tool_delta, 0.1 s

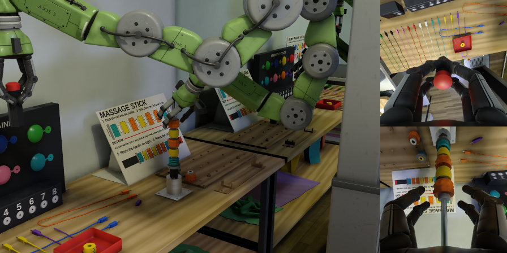R -63 415 1532, -48 78 39, -63 1 -78, 73, tips 18 -44 147, 18 45 146, -18 38 147, -18 -38 147. L -392 225 1008, 0 100 1, 74 0 67, 0, tips 18 7 146, 18 -7 146, -18 -10 146, -18 5 145. Base. Camera 1414, 0 28 96, 100 0 0

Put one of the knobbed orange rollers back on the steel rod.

R500500500500500500495t500502500i500497500m500502500r500498500 L500500500t499490495i506515492m506514493r503485492 B500500500
